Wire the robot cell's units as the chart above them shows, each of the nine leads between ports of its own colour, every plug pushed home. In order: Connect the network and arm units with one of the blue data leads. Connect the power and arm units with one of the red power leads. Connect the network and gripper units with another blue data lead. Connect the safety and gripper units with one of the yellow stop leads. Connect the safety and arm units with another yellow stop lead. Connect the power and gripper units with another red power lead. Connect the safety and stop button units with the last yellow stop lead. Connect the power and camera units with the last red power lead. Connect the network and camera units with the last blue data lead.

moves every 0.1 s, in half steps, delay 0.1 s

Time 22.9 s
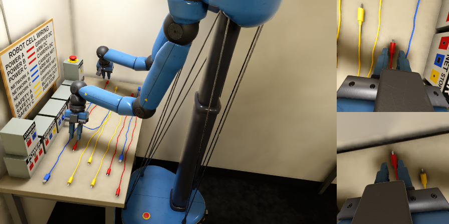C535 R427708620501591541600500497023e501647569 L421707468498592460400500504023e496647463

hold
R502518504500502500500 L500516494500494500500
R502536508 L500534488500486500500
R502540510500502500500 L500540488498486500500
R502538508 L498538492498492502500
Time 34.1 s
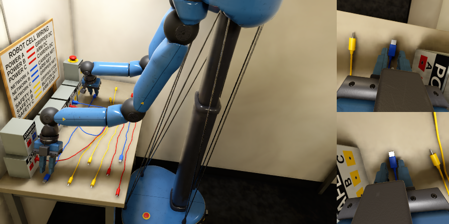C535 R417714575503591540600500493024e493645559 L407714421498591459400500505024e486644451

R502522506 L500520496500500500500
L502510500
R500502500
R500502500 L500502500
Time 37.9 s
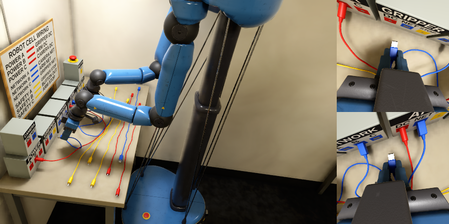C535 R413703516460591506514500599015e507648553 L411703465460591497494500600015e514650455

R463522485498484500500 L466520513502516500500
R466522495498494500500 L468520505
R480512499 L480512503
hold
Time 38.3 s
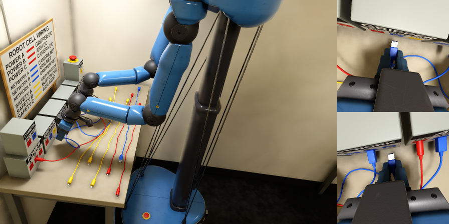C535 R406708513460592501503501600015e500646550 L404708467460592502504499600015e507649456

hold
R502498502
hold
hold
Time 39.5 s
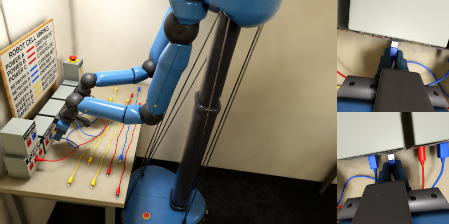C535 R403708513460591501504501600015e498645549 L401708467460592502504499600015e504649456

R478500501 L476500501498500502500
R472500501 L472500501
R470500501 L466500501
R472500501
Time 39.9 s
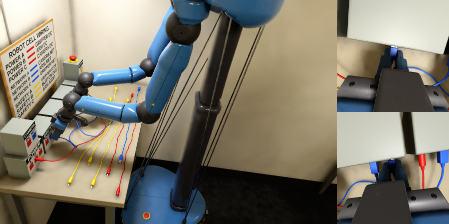C535 R400708513461592501503501600015e494644548 L399708468461592502504500600015e500648456

hold
R480500501
R482500499
R492500498 L488502500
R502500498 L498502500
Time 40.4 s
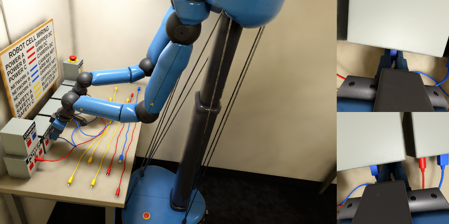C535 R400708513461592501503501600015e493643547 L398708468461592502504500600015e499647457

R504500500 L500502500
hold
R502500500 L498500500
hold
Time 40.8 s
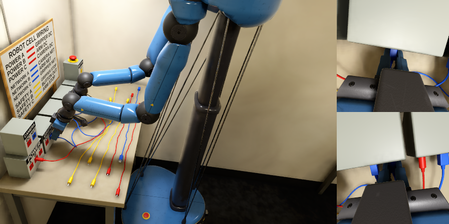C535 R400708513460591501504501600015e495644548 L398708468460591502504500600015e501648456

R502500500500500500510 L498500500500500500510
R502500500500500500508 L498500500500500500508
hold
hold
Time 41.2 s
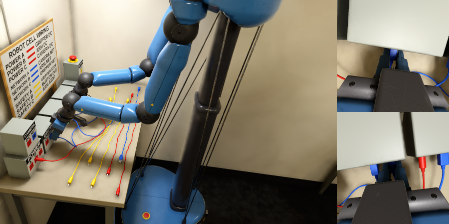C535 R400708513459591501504501600015e495644548 L398708468460592502504500600024e501648456

L502500500
hold
R502494500 L504496500
R510476500500502500500 L510478500500498500500
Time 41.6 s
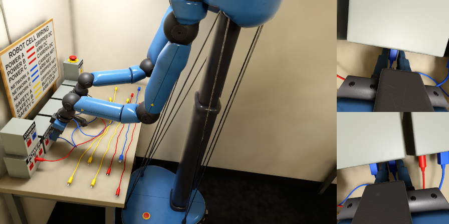C535 R400708513459591501504501600023e495644548 L398708468460591502504500600023e501648456

R520460499500508500500 L518460499500492500500
R530454501502518500500 L526456497500482500500
R540458503502528500500 L532462495500472500500
R546466510500534500500 L536468493500466500500
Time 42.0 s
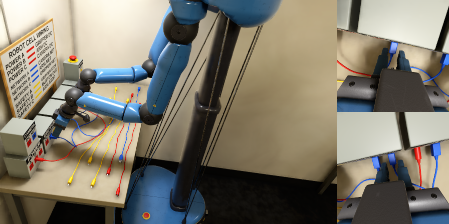C535 R404700513459591504511501599023e498646549 L402701467459591499497500600023e505649456

R549476520500536500500 L540476489500466500500
R543486535500536500500 L537484477500466500500
R538494549500536500500 L535490467500464500500
R532500555500536500500 L531496459500464500500
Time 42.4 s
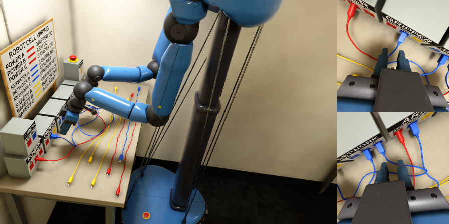C535 R413695516461591513533501594023e505647551 L409696465460591490474499597023e511649455

R528502557500536498500 L528500455500466500500
R526504557502536498500 L524502453498466498500
R524506557502536500500 L522504453498466498500
R526508559500536500500 L520506453500466500500
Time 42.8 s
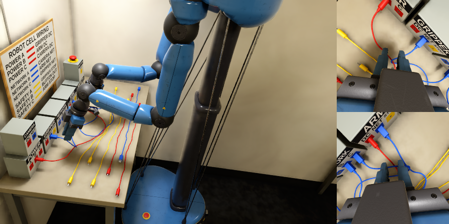C535 R420695529467591523558501581023e510648555 L416695456465591480449499586023e515650455

R526504559500534500500 L520506451500464500500
R526504559502534500500 L520506451498464500500
R524506557502536500500 L520506453500466500500
R526506557500536500500 L520506453500466500500
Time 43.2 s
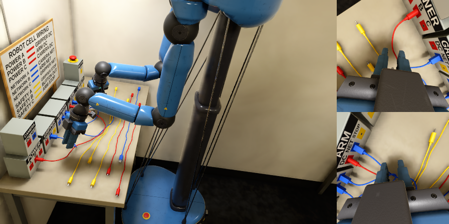C535 R426696542474591531578501563023e514649558 L421696445472591471428500569023e517650454

R526506557500536500500 L522506453500464500500
R526506555502536500500 L522508453498464500500
R526506555502534500500 L520510453498466500500
R526512555500534500500 L518514455500466500500
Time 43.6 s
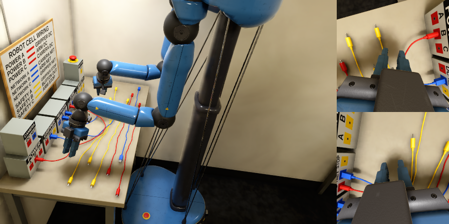C535 R432698556485591538594501535023e517649560 L426698433482591463410500544023e517650454

R524516553500536500500 L517518459500466498500
R520524547500534500500 L513524466500468498500
R515530537502530500500 L509530472500470500500
R509530526502524498500 L505528480498474500500
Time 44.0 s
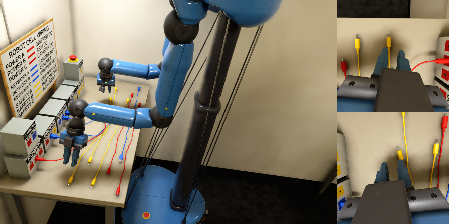C535 R438702568496591540600501509023e518650561 L430703424492591460402500519023e514650454

R504526514500518500500 L502520490498482500500
R502514506500510500500 L502510496500492500500
hold
R500500500
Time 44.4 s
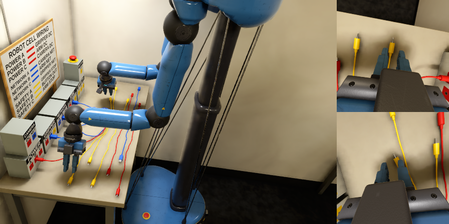C535 R439707572502591541600500494023e517649561 L430707421498591459400500505023e511649453

hold
L500502500
R502504500500492500500 L500512498500498500500
R504510500500484500500 L500520496500496500500
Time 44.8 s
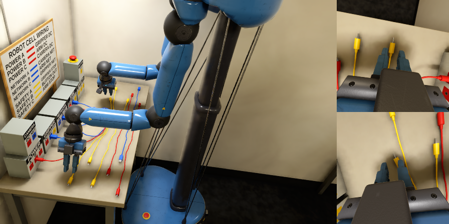C535 R439707572502591541600500494023e516649561 L431707421498591459400500505023e511649453

R506514500500480500500 L500524496500496502500
R506516500500476500500 L502526496500496502500
R506518500498474502500 L502524496
R506518500498476502500 L500522496
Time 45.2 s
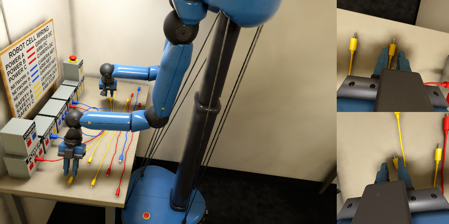C535 R440710572496591541600500509023e521650562 L431713420499591459400500502023e510649453

R506524500500482500500 L502520496
R504528500500486500500 L500516496
R504528500 L500514498
R502524500 L500510498
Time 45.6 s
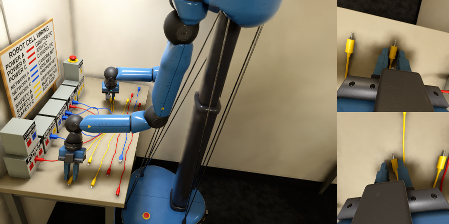C535 R441716572490591539597500524023e525650562 L431717419499591459400500502023e509649453

R502514500 L502506498
hold
hold
R500508500500500500477 L500502500500500498477
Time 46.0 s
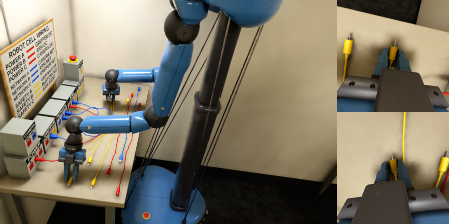C535 R442718572489591539597501525023e525650562 L431719419498591459400499502022e509649453

hold
L500502500500500500500
hold
hold
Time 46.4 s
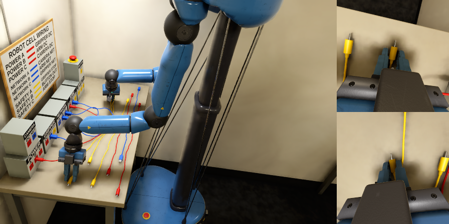C535 R442718572490591540597500525013e525650562 L431719419499591459400500502014e509649453

hold
hold
hold
R492488496 L494480504500502500500
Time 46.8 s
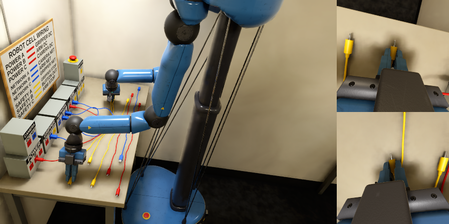C535 R442718572490591540597500525012e525650562 L431719419499591459400500502012e509649453

R490472492498496502500 L490458508500506500500
R490468492500488500500 L486452512500516500500
R492470494500480500500 L486452514500526500500
R490472494500474500500 L485454517500532500500
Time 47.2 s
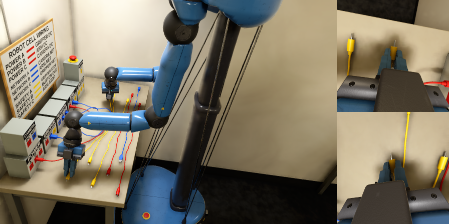C535 R440714571488591539596500529012e526650562 L429712420496591459400499508012e510649453

R490474494500472500500 L481458521500534500500
R488476492500472500500 L477464527500534500500
R486478492500472500500 L471470531500534500500
R482480495500474500500 L471478537500534500500
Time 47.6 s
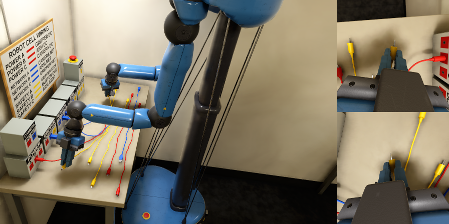C535 R438708569480591535587500549012e528649563 L425702425486591462406499533012e513649454

R480482495500474500500 L474486545500534500500
R478484493500472500500 L478492549500534500500
R478486493500472500500 L484496549500534500500
R476488495500472500500 L490498550500534500500
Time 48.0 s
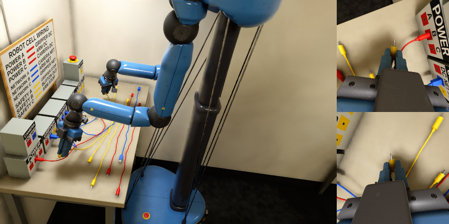C535 R433704568473591530575500566012e528649563 L419698435477591466418500557012e512649454

R476490495500472502500 L492500552502534500500
R476494493500472502500 L492502552502534500500
R474496493500472500500 L494504552500534500500
R474498495500472500500 L496504554500534500500
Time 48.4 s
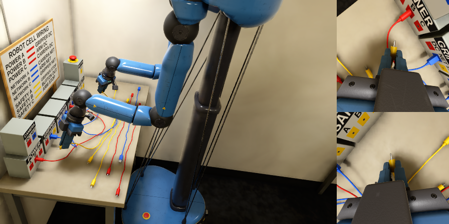C535 R428702566466591524559500581012e527650562 L417698446469591474436500576012e514650454

R472500495500472500500 L498504554500534500500
R474502495500472500500 L498504552500534502500
R474502495500472500500 L496504552502534500500
R474502497500472500500 L496506554502534500500
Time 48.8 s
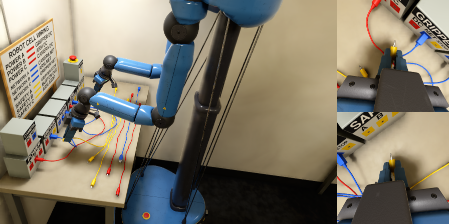C535 R422702565462591516540500592012e524650562 L416699458463591482458500591012e516650454

R474504497500472500500 L494508552500534500500
R476508497500472500500 L488510550500534500500
R476508497500474500500 L482512549500534500500
R474510497500476500500 L475518541500532500500
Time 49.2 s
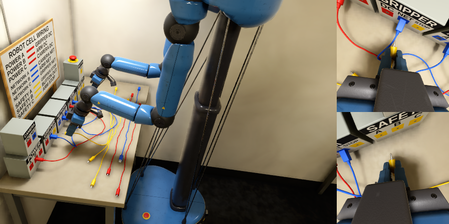C535 R416703565460591508519500598012e519650562 L414701470460591493483500599012e515650455

R472516497500480500500 L467522529502528500500
R470516499 L463522515502518500500
R474516501500496500500 L466522505
R484508501 L480512503
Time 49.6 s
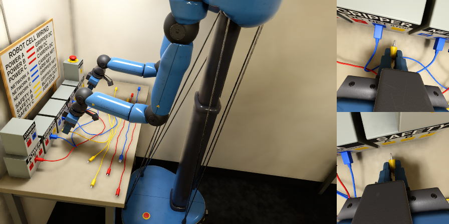C535 R410706564459591502505500600012e513649562 L407706477459591502504500600012e508649457

R496502500 L494502500
hold
hold
hold
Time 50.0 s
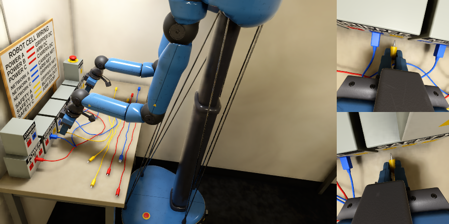C535 R407707564459591502504500600012e511649562 L404708477459591502504500600012e506649457

hold
R494500500 L494502500
R490500500 L488502502
R486498500 L486500502
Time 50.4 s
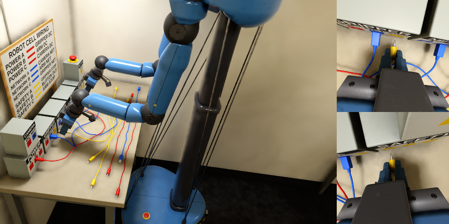C535 R407707564459591502504500600012e511649562 L404708477459591502504500600012e505649457

R484500501 L484498501
R480500501 L480498501
R476498501 L472498501
R470498501 L464500501
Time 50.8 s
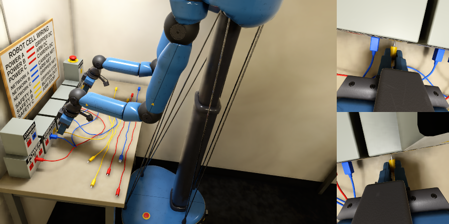C535 R404707564460592502504500600012e507648562 L402708478460592502504500600012e502648458

R466500501 L466500501
R472500501 L470500501
R478500501
L478500501
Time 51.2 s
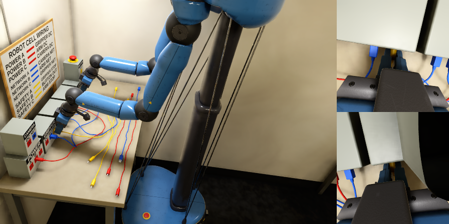C535 R402707564461592502504500600012e503648562 L399708478461592502504500600012e498647459

R482500501 L480500501
R492500500 L490500500
R504500500 L500500500
R504500500 L502500500
R504500500
